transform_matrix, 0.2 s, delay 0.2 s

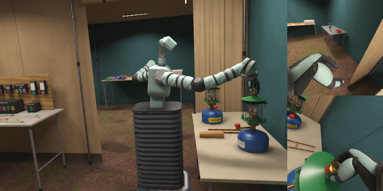R 619 -374 358, 0 0 -100, 69 72 0, 24, tips 12 21 104, 18 57 105, 3 57 105. L -2 621 388, 65 -19 -74, -8 -98 19, 30, tips 13 -18 104, 18 -61 105, 3 -60 105. Base. Camera 198 -1804 638, -18 97 -18, 98 17 -7
right matrix: -0.720 0.694 0.001 0.619 0.694 0.720 0.004 -0.374 0.002 0.003 -1.000 0.358; gripper: 0.024; thumb: 0.012 0.021 0.104; index: 0.018 0.057 0.105; middle: 0.003 0.057 0.105
left matrix: 0.760 -0.075 0.645 -0.002 0.067 -0.979 -0.193 0.621 0.646 0.190 -0.739 0.388; gripper: 0.030; thumb: 0.013 -0.018 0.104; index: 0.018 -0.061 0.105; middle: 0.003 -0.060 0.105
base: 0.000 0.000 0.000

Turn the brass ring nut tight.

right matrix: -0.700 0.714 -0.002 0.619 0.714 0.700 0.000 -0.374 0.001 -0.002 -1.000 0.358; gripper: 0.005; thumb: 0.013 0.031 0.103; index: 0.017 0.048 0.104; middle: 0.003 0.053 0.105
left index: 0.018 -0.060 0.105; middle: 0.003 -0.061 0.105
